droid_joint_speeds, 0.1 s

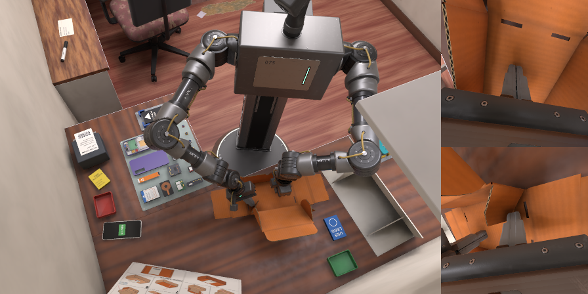R joints 84 27 -122 103 -23 -10 -33, 501 -68 22, 15 53 -84, 21 -84 -50, 0. L joints 84 4 -113 99 -68 -10 109, 432 43 12, 1 0 -100, 97 25 1, 0. Torso joints 789. Base. Camera 936 -208 1352, -46 0 -89, -7 100 3

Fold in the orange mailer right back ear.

[0.39, 0.53, 0.00, 0.49, -0.24, 0.21, 0.00, 1.00, 0.00, 0.01, 0.00, 0.01, 0.00, 0.00, 0.00, 0.95, -0.001, 0.000, 0.000, 0.00]
